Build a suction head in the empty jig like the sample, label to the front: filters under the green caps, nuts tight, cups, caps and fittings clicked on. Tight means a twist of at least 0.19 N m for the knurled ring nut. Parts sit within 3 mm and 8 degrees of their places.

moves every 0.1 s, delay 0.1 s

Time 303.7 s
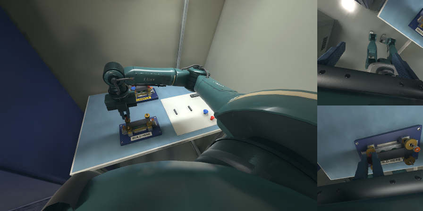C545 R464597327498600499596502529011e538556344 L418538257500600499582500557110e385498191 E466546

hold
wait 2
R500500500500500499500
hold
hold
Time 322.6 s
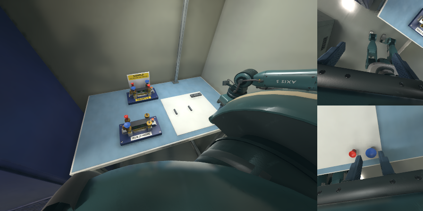C545 R586610342500600498595501531038e620522284 L418538257500600499582500557110e385498191 E466546

hold
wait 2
R500506500
R500512500
R500515500
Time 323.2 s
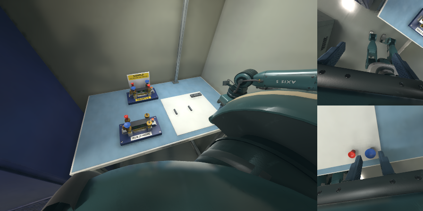C545 R586611342500600498595500530038e620522285 L418538257500600499582500557110e385498192 E466546

R500516500
R500512500
R500507500
R500503500
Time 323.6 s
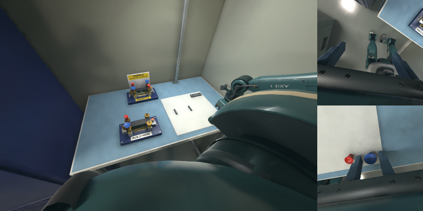C545 R586617342500600497595500531038e619524288 L418538257500600499582500557110e385498191 E466546

hold
hold
R500500500500500500462
hold
hold
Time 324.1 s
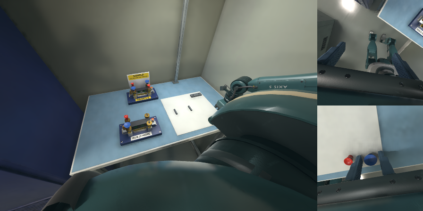C545 R586618342500600498595500530038e619524288 L418538257500600499582500557110e385498191 E466546

hold
hold
hold
hold
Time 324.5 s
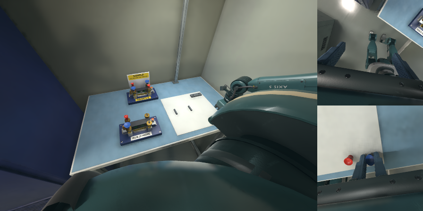C545 R586618342500600498595500530018e619524288 L418538257500600499582500557110e385498191 E466546

hold
R500493500e502503495
R499485500
R494475499
R487469499
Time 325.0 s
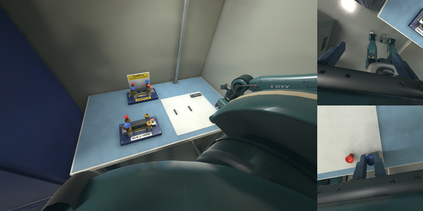C545 R586615342500600498595500530017e620524286 L418538257500600499582500557110e385498191 E466546

R476471498
R465479497
R454487496
R448492496
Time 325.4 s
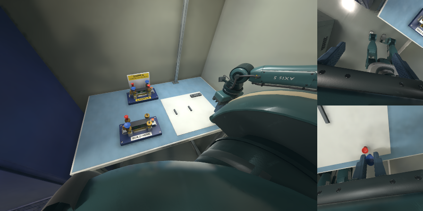C545 R576603341501600498595500530017e619524286 L418538257500600499582500557110e385498192 E466546

R445495496e491520536
R446495496
R446495496
R446495495
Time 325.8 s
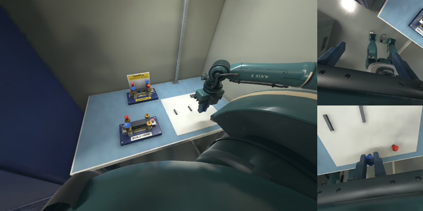C545 R552600340502600499595499531017e615531302 L418538257500600499582500557110e385498191 E466546

R445495495
R446495495
R447495495
R446494496
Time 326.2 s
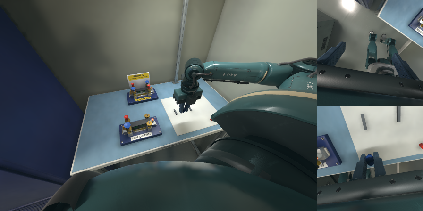C545 R529598337502600499595498531017e602541322 L418538257500600499582500557110e385498191 E466546

R447494496
R448494496
R451494496
R454495495
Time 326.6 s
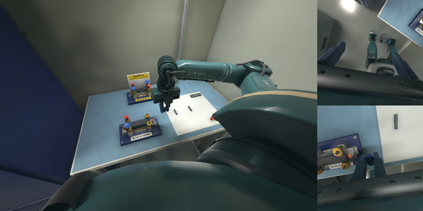C545 R506595336502600500595498531017e580549337 L418538257500600499582500557110e385498191 E466546

R463496496e462500513
R472499498e471498508
R484503499500500500500e482503503
R493506499
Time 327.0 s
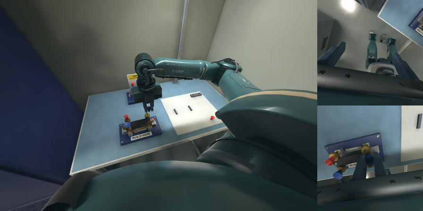C545 R489593334502600500595498531017e562549343 L418538257500600499582500557110e385498192 E466546

R498505500
hold
hold
hold
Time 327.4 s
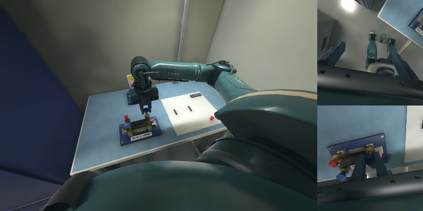C545 R487595334503600500595497531022e560551344 L418538257500600499582500557110e385498191 E466546

hold
R500502500
R500504501
R500505501
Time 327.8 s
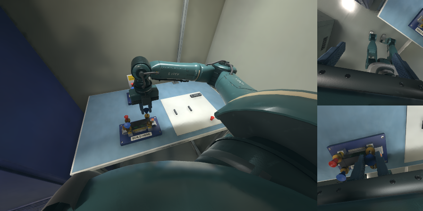C545 R487596334502600500595498531025e560551344 L418538257500600499582500557110e385498191 E466546

R500505500
R500505500
R500504500
R500505500
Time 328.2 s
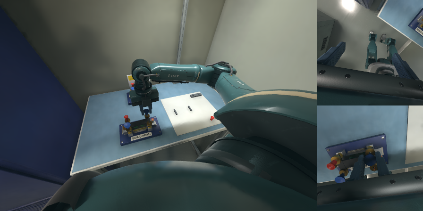C545 R487598334502600500595498531026e560552343 L418538257500600499582500557110e385498191 E466546

R500507500
hold
hold
hold
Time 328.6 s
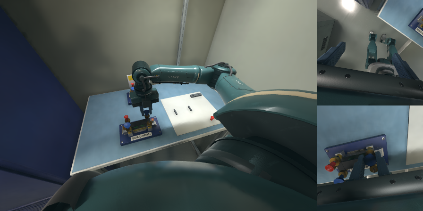C545 R487599335502600500595498531026e560553343 L418538257500600499582500557110e385498192 E466546

R500504500
R500506500
R500508500
R500510500
hold
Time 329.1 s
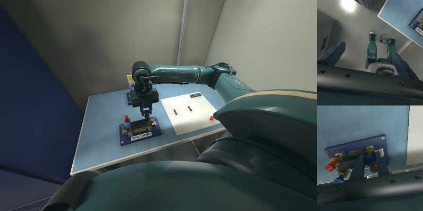C545 R487599335502600501595498531026e560553343 L418538257500600500582500557110e385498192 E466546

R500508500
R500504500
R500500500
R500499500
hold
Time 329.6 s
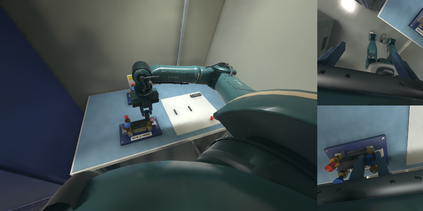C545 R487599334503600500595497531026e560553343 L418538257500600499582500557110e385498191 E466546

hold
hold
R500499500500500500510
R500499500500500500509
hold
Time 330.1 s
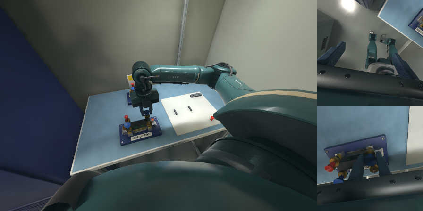C545 R487599334503600500595497531033e560553343 L418538257500600499582500557110e385498191 E466546

hold
R500499499
R500493499
R501486500500500500493
R506481501
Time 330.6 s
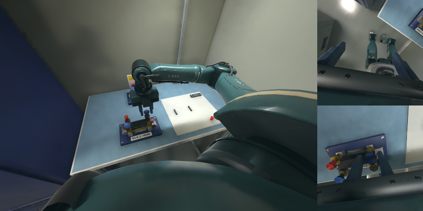C545 R487597334503600500595498531031e560552343 L418538257500600499582500557110e385498191 E466546

R513480501
R523489501
R532502502
R541510503
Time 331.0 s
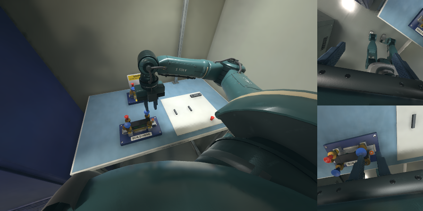C545 R495591335502600500595498531028e566549343 L418538257500600499582500557110e385498191 E466546

R549513504
R552513504500500501500
R552512504
R553512504
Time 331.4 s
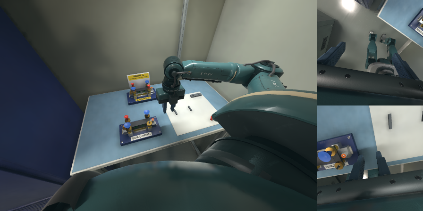C545 R516597336501600500595499531028e588547333 L418538257500600499582500557110e385498191 E466546

R553513504
R553513504
R553512504
R553512504500500499500e525478459
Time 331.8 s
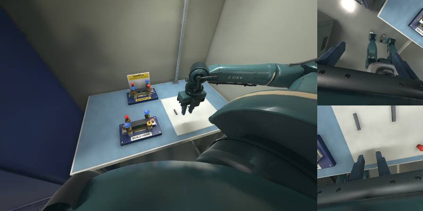C545 R539602338501600499595500531028e607537315 L418538257500600499582500557110e385498191 E466546

R553512505e521481460
R551511505
R547510504
R539509502
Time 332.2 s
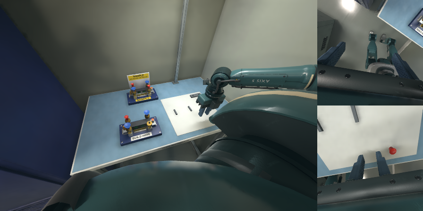C545 R562608340501600498595500531028e616528298 L418539257500600499582500557110e385498191 E466546

R531507502
R521505502
R512503501
R506501500
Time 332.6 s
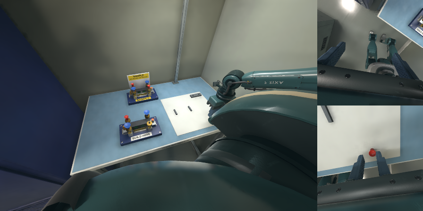C545 R573611340501600498595500531028e618524290 L418539257500600499582500557110e385498191 E466546

hold
hold
hold
R499506500
R500513500
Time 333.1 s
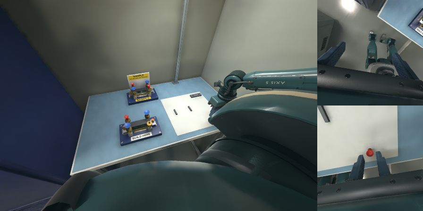C545 R575611340501600498595500530028e619523289 L418539257500600499582500557110e385498191 E466546

R500516501
R500516501
R500512500
R500507500
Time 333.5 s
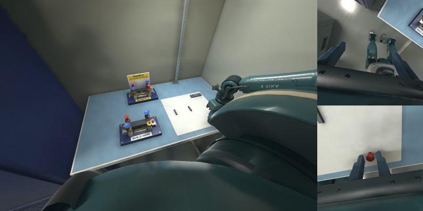C545 R574617340501600498595500531028e618525292 L418539257500600499582500557110e385498191 E466546

hold
hold
R500500500500500500472
hold
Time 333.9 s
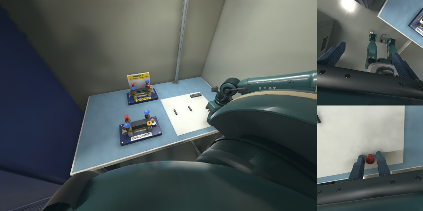C545 R574619340501600498595500530028e618525293 L418539257500600499582500557110e385498191 E466546

hold
hold
hold
hold
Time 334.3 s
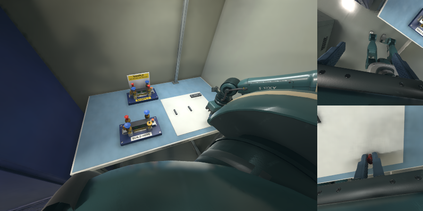C545 R574619340501600498595500530011e618525293 L418539257500600499582500557110e385498191 E466546

hold
R499494500
R496487499
R487481497
R477478495
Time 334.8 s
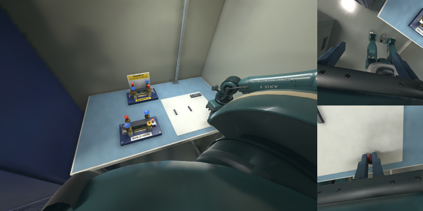C545 R574616340501600498595500530011e618524292 L418539257500600499582500557110e385498191 E466546

R465481493e498510510
R456485491
R452488490
R451490489
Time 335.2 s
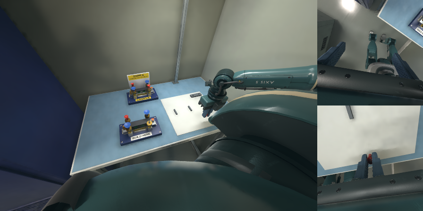C545 R559607337502600499595499530011e617527297 L418538257500600499582500557110e385498192 E466546

R450491489
R450490490
R451490490
R451490489500500500500
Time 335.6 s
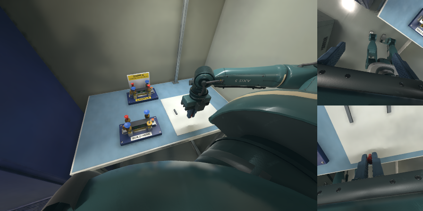C545 R538603333502600499595498531011e609536313 L418538257500600499582500557110e385498191 E466546

R451490489
R452490490e453519537
R452490490500500499500e449515535
R452490490e445511531
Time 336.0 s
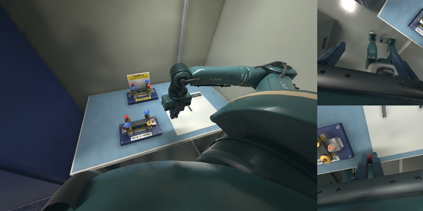C545 R517598328503600500595497531011e591547331 L418538257500600499582500557110e385498191 E466546

R456491490
R462492491
R470495493
R477499496
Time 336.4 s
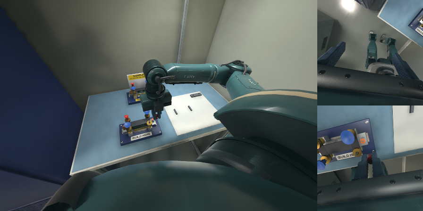C545 R498594324504600501595496531011e568550342 L418538257500600499582500557110e385498192 E466546

R487503498500499500500
R495506499
R499505499500500500500
hold
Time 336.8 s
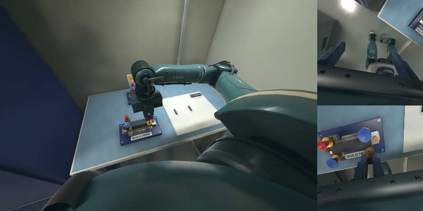C545 R491594323504600501595496532013e560552343 L418538257500600499582500557110e385498191 E466546

hold
hold
hold
R500502501500500501500
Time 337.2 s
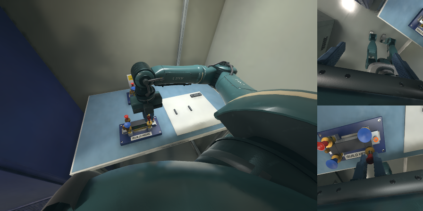C545 R491595323504600501595496531016e560552343 L418538257500600499582500557110e385498191 E466546

R500504501500500502500
R500505500
R500505500
R500504500
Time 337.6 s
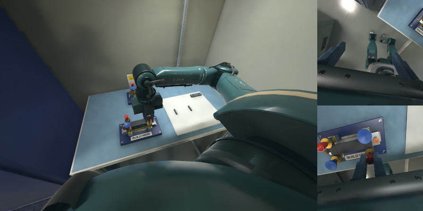C545 R491597323502600501595497531017e561552343 L418538257500600499582500557110e385498191 E466546

R500504500
R500505500
R500505500
hold
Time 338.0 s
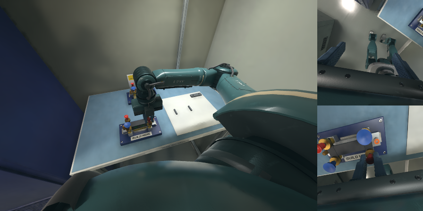C545 R491599323502600501595497531017e562553343 L418538257500600499582500557110e385498191 E466546

hold
R500504500
R500506500
R500508500
R500509500
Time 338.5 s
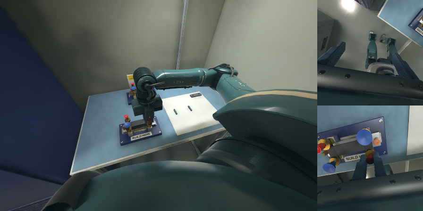C545 R491599323502600501595498531017e562554343 L418538257500600500582500557110e385498192 E466546

R500509500
R500508500
R500504500
R500500500
R500499500
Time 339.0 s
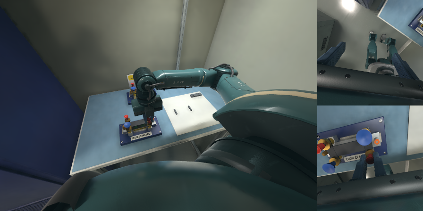C545 R491599323502600501595498531017e562554343 L418538257500600499582500557110e385498192 E466546

hold
hold
hold
R500499500500500500510
R500499500500500500509
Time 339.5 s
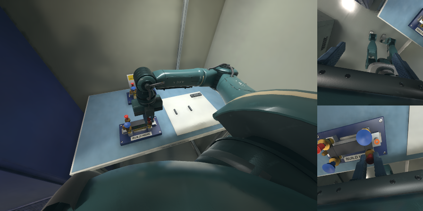C545 R491599323502600501595498531017e562554343 L418538257500600499582500557110e385498191 E466546

hold
hold
R500497500
R499491500
R497481499500500500540
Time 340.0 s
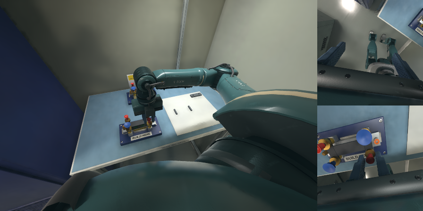C545 R491598323502600501595498531026e562553343 L418538257500600499582500557110e385498191 E466546

R492469498499500500540
R487463497499500500540e483473507
R482463496500500500540e479464507
R480467495500500500540e477465505
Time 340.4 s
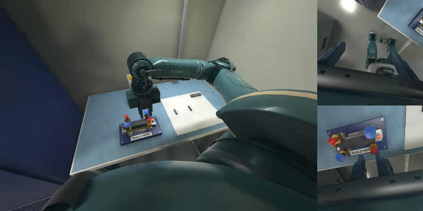C545 R487586323502600500595498531026e557546345 L418538257500600499582500557110e385498191 E466546

R483475495500500500540e482471502
R487483497500500500540e488481501
R491489499500500500540e490490500
R495494499500500500540
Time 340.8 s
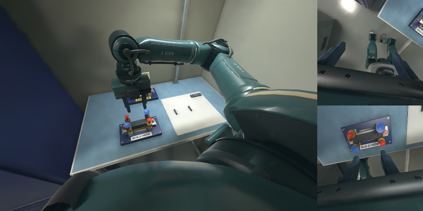C545 R480575321502600501595497531054e549534346 L418538257500600499582500557110e385498192 E466546

R498497500500500501540
R500500500500500500538
R500501500500500500500
hold
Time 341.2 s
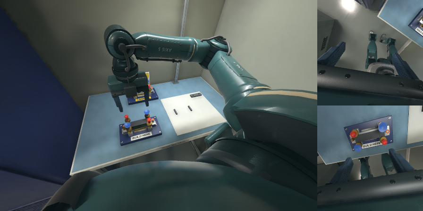C545 R479573321502600501595497531090e547533346 L418538257500600499582500557110e385498191 E466546

R500500500
hold
hold
hold
